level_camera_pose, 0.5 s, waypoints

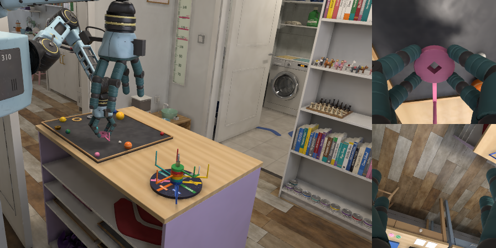R -126 181 616, 0 100 0, 30 0 95, 112, tips 19 -66 131, 19 66 131, -19 66 131, -19 -66 131. L -331 548 1263, 0 100 0, 80 0 60, 27, tips 19 22 130, 19 -21 130, -19 -23 131, -19 23 130. Base. Camera 1400, 3 35 94, 100 -9 0
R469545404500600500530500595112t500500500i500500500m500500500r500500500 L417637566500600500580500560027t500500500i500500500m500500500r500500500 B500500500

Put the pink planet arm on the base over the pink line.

L440629547499600500600501504012t500490497i500517494m500518494r500482494
